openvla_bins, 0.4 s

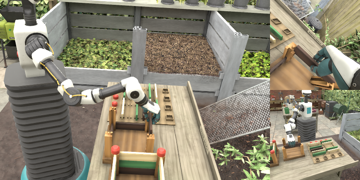R 83 157 1343, -7 84 53, 98 -3 17, 7, tips 15 35 124, 21 58 125, 4 56 125, -12 53 122, -28 54 109. Base. Camera 1045, 5 -85 -53

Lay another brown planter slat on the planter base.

126 158 147 128 128 128 0 128 128 128 128 128 128 128 128 128 128 128 128 128 128 128 128 128 128
